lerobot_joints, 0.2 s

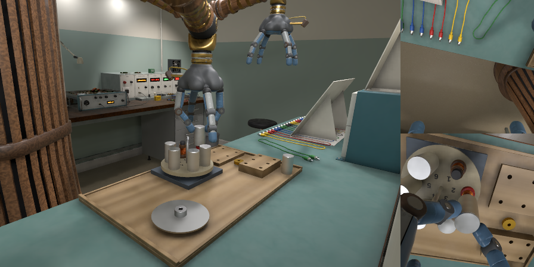R joints 40 69 -111 119 61 -83 64, 503 -78 142, 0 0 -100, 94 34 0, 27, tips 0 -24 178, 116 0 177, 0 23 178, -120 0 176. L joints 45 72 -74 83 69 -103 145, 777 327 338, 0 0 -100, 37 -93 0, 195, tips 0 110 179, 110 0 179, 0 -110 179, -110 0 179. Torso joints 566. Camera 548 -838 330, -5 96 -26, 100 6 3
{"right_j1.pos": 40.4, "right_j2.pos": 69.1, "right_j3.pos": -111.4, "right_j4.pos": 118.5, "right_j5.pos": 61.1, "right_j6.pos": -82.8, "right_j7.pos": 64.2, "right_grip.pos": 14, "right_thumb_x.pos": 0.0, "right_thumb_y.pos": -23.8, "right_thumb_z.pos": 178.0, "right_index_x.pos": 115.6, "right_index_y.pos": -0.1, "right_index_z.pos": 176.6, "right_middle_x.pos": 0.1, "right_middle_y.pos": 23.2, "right_middle_z.pos": 178.5, "right_ring_x.pos": -119.7, "right_ring_y.pos": 0.2, "right_ring_z.pos": 175.8, "left_j1.pos": 45.1, "left_j2.pos": 71.8, "left_j3.pos": -73.9, "left_j4.pos": 83.4, "left_j5.pos": 69.4, "left_j6.pos": -102.9, "left_j7.pos": 145.1, "left_grip.pos": 100, "left_thumb_x.pos": 0.0, "left_thumb_y.pos": 109.7, "left_thumb_z.pos": 178.8, "left_index_x.pos": 109.8, "left_index_y.pos": 0.0, "left_index_z.pos": 178.8, "left_middle_x.pos": 0.0, "left_middle_y.pos": -109.8, "left_middle_z.pos": 178.8, "left_ring_x.pos": -109.8, "left_ring_y.pos": 0.0, "left_ring_z.pos": 178.8, "t1.pos": 566.5}

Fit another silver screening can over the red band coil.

{"right_j1.pos": 40.4, "right_j2.pos": 67.5, "right_j3.pos": -113.1, "right_j4.pos": 116.7, "right_j5.pos": 59.1, "right_j6.pos": -81.5, "right_j7.pos": 63.5, "right_grip.pos": 6, "right_thumb_x.pos": 0.0, "right_thumb_y.pos": -16.6, "right_thumb_z.pos": 175.2, "right_index_x.pos": 115.2, "right_index_y.pos": -0.1, "right_index_z.pos": 176.8, "right_middle_x.pos": -0.2, "right_middle_y.pos": 11.5, "right_middle_z.pos": 172.7, "right_ring_x.pos": -119.3, "right_ring_y.pos": 0.2, "right_ring_z.pos": 176.0, "left_j1.pos": 45.1, "left_j2.pos": 71.8, "left_j3.pos": -73.9, "left_j4.pos": 83.4, "left_j5.pos": 69.4, "left_j6.pos": -102.9, "left_j7.pos": 145.1, "left_grip.pos": 100, "left_thumb_x.pos": 0.0, "left_thumb_y.pos": 109.7, "left_thumb_z.pos": 178.8, "left_index_x.pos": 109.8, "left_index_y.pos": 0.0, "left_index_z.pos": 178.8, "left_middle_x.pos": 0.0, "left_middle_y.pos": -109.8, "left_middle_z.pos": 178.8, "left_ring_x.pos": -109.9, "left_ring_y.pos": 0.0, "left_ring_z.pos": 178.8, "t1.pos": 566.5}
